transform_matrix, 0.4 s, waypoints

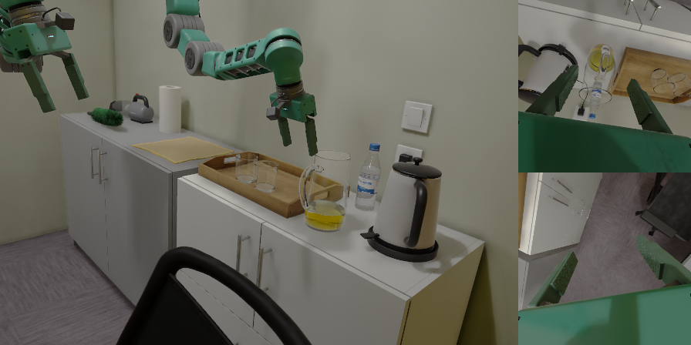R 543 -24 359, 6 33 -94, 92 -39 -8, 104. L 480 499 248, -14 32 -94, -92 -40 0, 84. Base. Camera 1405 133 499, -91 26 -31, 25 97 7
right matrix: 0.392 0.918 0.056 0.543 0.861 -0.387 0.330 -0.024 0.325 -0.081 -0.942 0.359; gripper: 0.104
left matrix: 0.375 -0.917 -0.139 0.480 -0.861 -0.400 0.315 0.499 -0.344 0.001 -0.939 0.248; gripper: 0.084
base: 0.000 0.000 0.000

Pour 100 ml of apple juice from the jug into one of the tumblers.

right matrix: 0.391 0.918 0.056 0.543 0.861 -0.387 0.330 -0.024 0.325 -0.081 -0.942 0.359
left matrix: 0.375 -0.917 -0.139 0.478 -0.861 -0.400 0.315 0.502 -0.344 0.002 -0.939 0.211; gripper: 0.050
